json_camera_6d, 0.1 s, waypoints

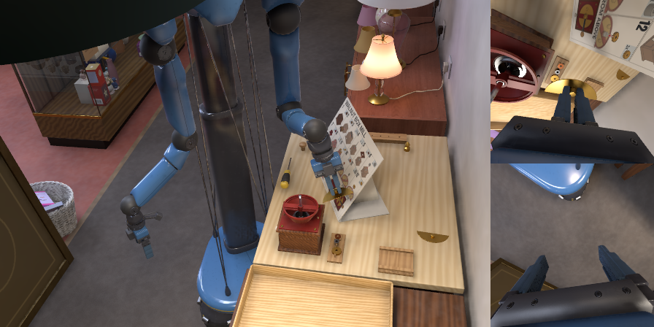R -399 330 1945, 10 78 61, 53 48 -70, 94. L 301 88 1647, 35 87 36, 94 -32 -15, 12. Base. Camera 2111, -10 -78 -61
{"right": {"position": [-0.399, 0.330, 1.945], "rotation": [0.842, -0.394, 0.368, 0.530, 0.479, -0.700], "gripper": 0.094}, "left": {"position": [0.301, 0.088, 1.647], "rotation": [0.015, -0.385, 0.923, 0.936, -0.320, -0.149], "gripper": 0.012}, "base": [0.000, 0.000, 0.000]}

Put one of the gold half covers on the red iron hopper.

{"right": {"position": [-0.399, 0.329, 1.944], "rotation": [0.842, -0.394, 0.368, 0.530, 0.478, -0.700], "gripper": 0.094}, "left": {"position": [0.222, 0.089, 1.656], "rotation": [0.193, -0.340, 0.920, 0.975, -0.040, -0.219], "gripper": 0.000}, "base": [0.000, 0.001, 0.000]}
